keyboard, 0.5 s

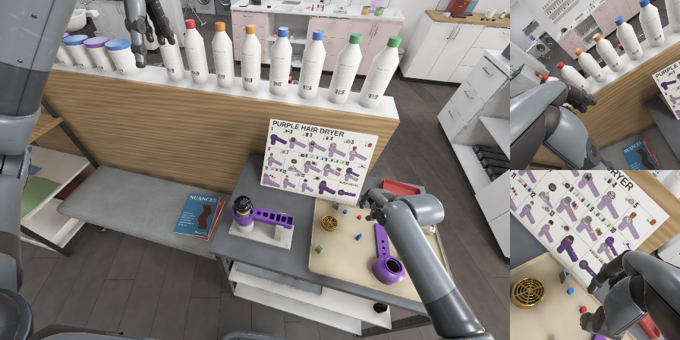R 383 639 377, -2 100 2, 5 -2 100, 15, tips 17 24 123, 25 68 125, 6 44 75, -13 40 66. L -198 154 456, 0 100 0, -10 0 -99, 96, tips 17 13 122, 29 -106 123, 6 -107 125, -18 -107 121. Base. Camera 1624, 0 75 66, 100 0 0

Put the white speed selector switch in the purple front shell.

R> d113 f18 s7 e18 x1
